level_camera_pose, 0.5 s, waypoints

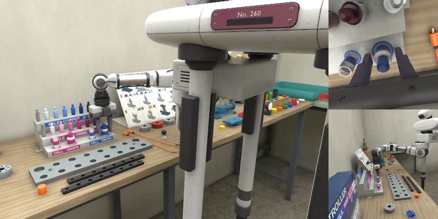R -270 391 1011, 1 100 0, 78 -1 63, 42. Base. Camera 1292, 0 28 96, 100 0 0
R433598503501600500578499563042 B500500500

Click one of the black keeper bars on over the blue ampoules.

R435579496501600500582499557039
